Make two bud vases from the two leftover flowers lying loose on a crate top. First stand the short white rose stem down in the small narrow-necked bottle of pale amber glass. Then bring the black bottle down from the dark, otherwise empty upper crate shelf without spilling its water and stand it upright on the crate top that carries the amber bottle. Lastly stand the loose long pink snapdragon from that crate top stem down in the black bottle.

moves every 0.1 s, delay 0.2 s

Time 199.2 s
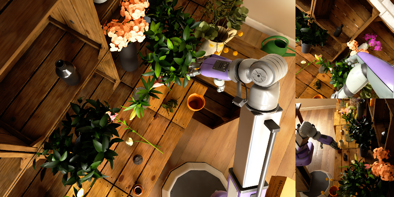C575 R546681317500600500414500551093t515490622i521603619m504605623r487605619l472601598e575649289

hold
R500499499m500499500
Ri498500500m500485501r500493502l500498501
Ri496500500m500461494r500464501l501481507
Ri495500500m501442477r501442485l504457503
Rm502448466r503438464l509439482
Rm502469470r504460461l509451468
Ri499500500m501489483r503483471
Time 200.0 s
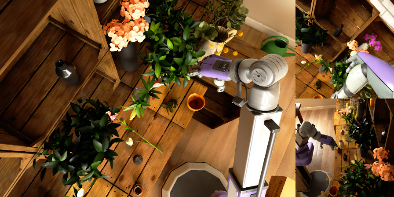C575 R546680317500600500414500551075t515490622i517603619m505556612r487559616l474571605e575649289

Rm501497493r501496487l503492483
Rl502498494
R498507499500501500500t500504500i500497501r500500498l501499497
R494518498500504499500t500508500i500494502
R488531495500507499500t500510500i499491503l501500499
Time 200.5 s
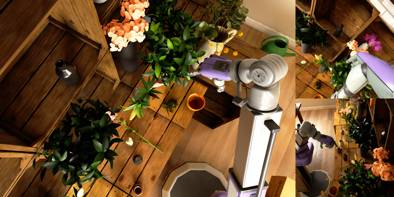C575 R546681317500600500414500551065t515490622i516603619m506537587r491532579l481532572e575649289

R484540492500509499500t500511499i499490502
R482547489501511498500t500510496i499490497
R481549486502512498500t500511489i500490492
R480550484502513498500t500510487i501490487
R480549483502513497500t501510489i502490487
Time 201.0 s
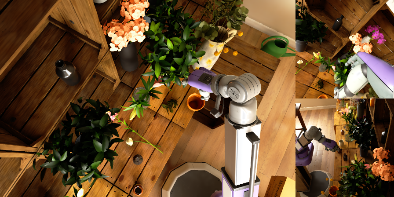C575 R538700313503600500423502564042t515506620i515589620m506536587r491532579l482532571e567664283

R480549483502513497500t501509492i502490491
R480550483502513498500t501509495i501490496
R481550483501513498500t501510497i501491499
R481550484501512497500t501511498i501491499
R481550484502512497500t501510499i501495499
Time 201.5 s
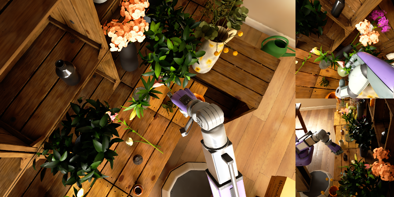C575 R528727305507600502440502580019t517521605i517573606m507536587r491532579l482532571e554689268

R481549484502512498500i501495499
R481550483501513498500t500499500r500500499
R481550484501513497500t501503497i502489495m500499497r500499496l501500497
R481550484502512497500t500496500i500498500m499500500r500500499l501500500
R481550484502512497500t500501501m500500501l500500501
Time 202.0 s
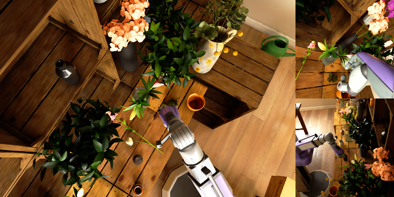C575 R518753296512599502460503592005t518531604i518565604m507536587r491532578l482532571e541713255

R481550484502512498500t500503500i500498500m500500501r500499500l500500501
R481550485502512498500t500502500i500502501m500500501r500500501l500500501
R481550486502511498500t500501500
R481550487502511498500i499503501
R479551488503511498500
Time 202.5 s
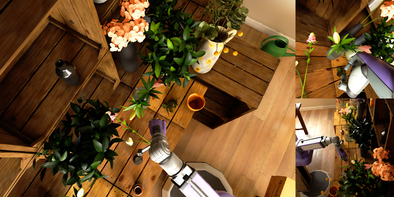C575 R509780288518598503481501598000t518533603i519561604m506536587r491531578l481532570e527736245

R479550491504511499500r500500499
R477550493504510499500
R476549494505510499500
R474548494505510499500
R473545494504511498500
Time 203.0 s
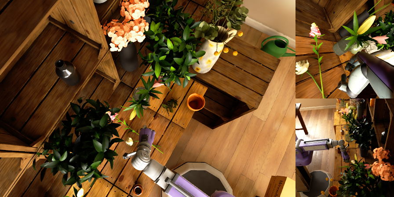C575 R497807283522597505501494600001t518533604i518563604m506536587r491532578l481532571e512758239

R476537494502511496500
R482526493501511496500
R490514495500507497500
R496505497
hold
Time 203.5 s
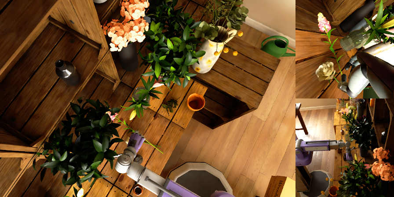C575 R485826280528596506520488597002t518533604i518563604m506536587r491532578l481532571e493778237

R501499500
hold
hold
hold
R502498501
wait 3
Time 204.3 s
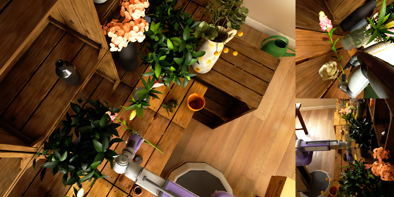C575 R485827279529596506520488597001t518533604i518563604m506536587r491532578l481532571e491779237

R501505500500501500500
R501510501
R501515501
R501517501
R501517500
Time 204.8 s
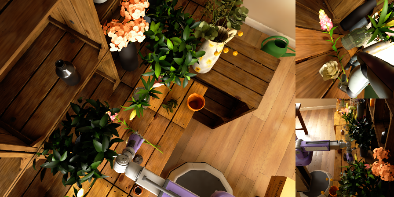C575 R485829280529596505521488597001t518533604i518563604m506536587r491532578l481532571e490781237

R501514500
R501510500
R501507500
hold
R501501500
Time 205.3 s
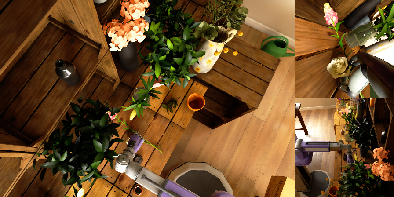C575 R485837280529595505521488597002t518533604i518563604m506536587r491532578l481532571e490787237

hold
Rt500499501
Rt500501501i500499500
R500501501t500504501i501496500
hold
R501501501i500495499
Rt500502501i500495499
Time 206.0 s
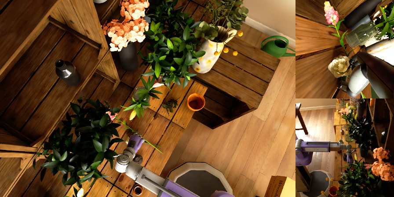C575 R485837280529596505521488597000t517534603i518562604m506536587r491532578l481532571e490788238

Ri500495499
Rt501502501i501495499
Rt500499500i500499499
Rt501500499i501498498m500500498r500499498l501500499
Rt501502498i501497497m500498496r500499496l502499496
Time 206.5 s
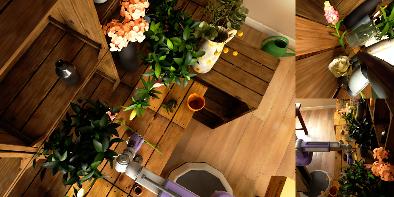C575 R485838280529596505521488597000t517538603i519555604m506536587r491532578l481532571e490788238

Ri501496498m500498496
Rt501503499m500498496r500499496l502499496
Rm500498496r500499496l502499496
Ri500496498m501498496r500499496l501500496
Rm501499496r500499496l501500497
Rm500499496r500499496l501500498
Rm500499496r500499496l501500498
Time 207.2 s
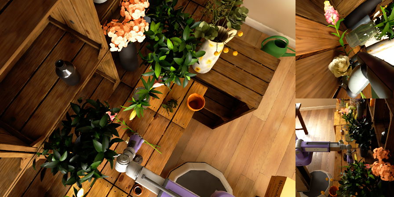C575 R485838280529596505521488597000t517539603i520554603m506533580r492530573l483530564e490788238

hold
Rm500500497r500500496l500501499
hold
hold
Rm500501498r500500497l501500500
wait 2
R497499499500499501500
R493499497500498501500
R489498495500497501500i500497499
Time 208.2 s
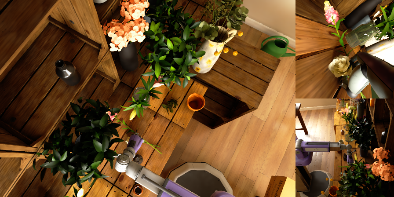C575 R485838280529596505521488597000t517539603i520554603m507533572r492529566l483531559e490788238

R487497494500496502500m500500501r499501499
R483495492501495503500t500502499i501498499m500500502r499501500l500500502
R480494489501494504500m500500503r499501501l500500503
R478494486500493504500m500500503
R480493485500494504500l501501503
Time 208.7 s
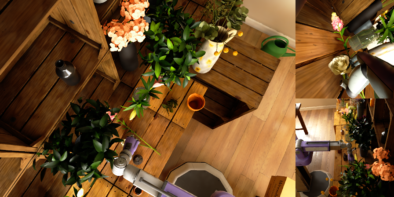C575 R477836277525596508514488598000t518539603i520554604m507533574r492529567l483531559e488787234

R485489487500495503500
R492484490500496502500
R497483494
R501485497
R502491500
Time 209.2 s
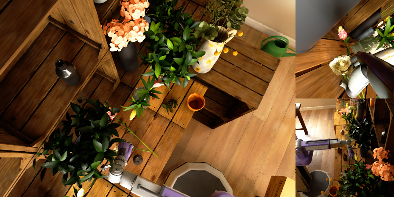C575 R469831270519598510506488599000t518539603i520554604m507533576r492530569l483531561e485783228

hold
hold
hold
R502495498499497502500
R504489496497494505500
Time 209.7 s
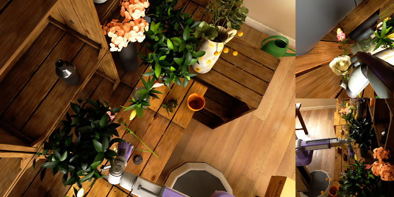C575 R469828270519598510506489599000t518539603i520554604m507533576r492530569l483531561e485779227

R506484495495491507500
R506481494493489508500
R506478493492488509500
R507478494491488509500
R506478495490488509500t500503499i500496498l501500501
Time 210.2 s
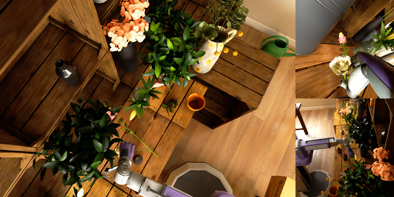C575 R471821267508600504492497600000t518539603i520554604m507533576r492530569l483531561e494773227

R505477496490488510500i500496497m500500499r500499498l501500500
R504477497490488510500t500504498m500500498r500499497l501500499
R504477497490488510500t501504498i501496497r500500496
R503477498490488509500m500500498l501500499
R503476498490488509500r500500497
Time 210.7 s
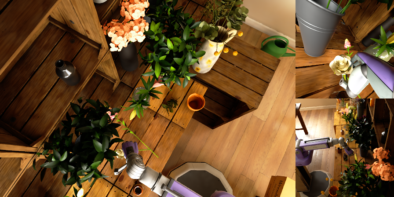C575 R472810264493599487470511595000t517539603i520554603m507533575r492529568l483531560e508761232

R503477498490488510500
R504477497491488510500
R505477496491488510500
R505478496491488510500
R505479495491488511500
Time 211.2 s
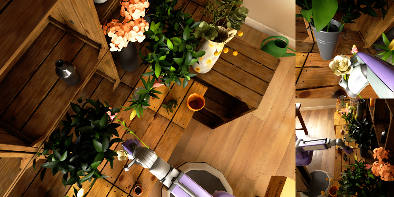C575 R473797262482593468448519583000t518539603i520554603m507533573r492529566l483531559e518752240

R506479494491488511500
R507480494491488511500
R508481494491488511500
R509481493491488511500
R509481492492489512500
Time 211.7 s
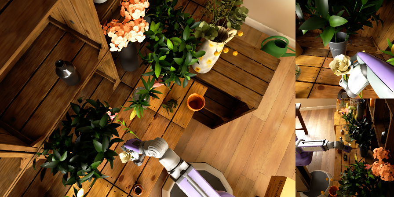C575 R476786258474582449428518567000t518539603i520554603m507533573r492529566l483531559e527748248

R509481492492489512500
R509482491492488512500
R509482492492488512500
R509483492492489512500
R509484492492489512500
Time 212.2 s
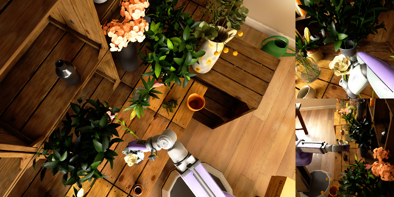C575 R479777253471570435414511550000t518539603i520554603m507533573r492529566l483531559e535748255

R509486493492488512500
R508489494492488511500
R506493495492490511500
R504496497494491509500
R503499498495493507500
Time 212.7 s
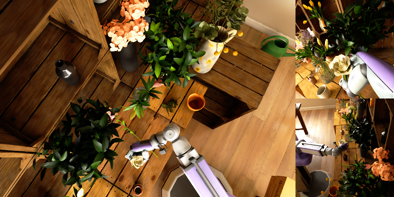C575 R484768249473552419404495529000t518539603i520554603m507533573r492529566l483531559e539751262

R502500499497496504500
hold
Rt501505498i500497499m500500499
hold
hold
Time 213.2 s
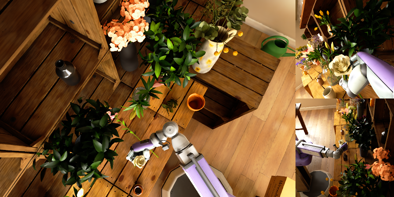C575 R485768248476545414403488521000t518539603i520554603m507533573r492529566l483531559e538755266

hold
hold
R500500499
hold
hold
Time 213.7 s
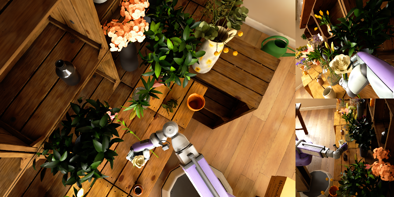C575 R485768248476545414403488521000t518540603i520554604m507533573r492529566l483531559e538755266

hold
R498503500
R496508500500500499500
R496510501
R497511501
R499511501
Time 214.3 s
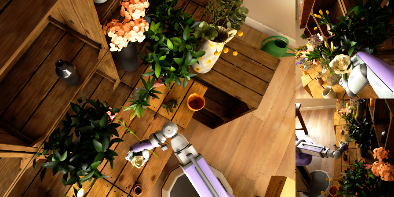C575 R484769247476545414403489521000t518540603i520554604m507533573r492529566l483531559e537757266

R501512501
R502513502
R503516502
R503521503
R503526504
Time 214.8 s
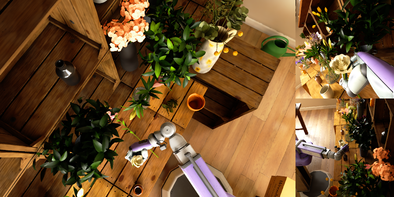C575 R483775248476545414403489521000t518540603i520554604m507533573r492529566l483531559e537762266

R503530505
R504531505
R504529505
R503526504
R502521503
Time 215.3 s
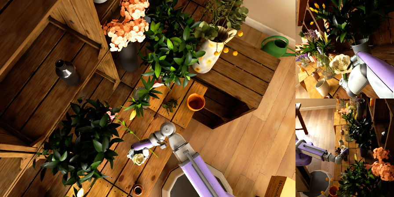C575 R485790250476545414403489521000t518540603i520554604m507533573r492529566l483531559e538773268

R502515502
R502508501501500499500
hold
Rt500504498i501496497
hold
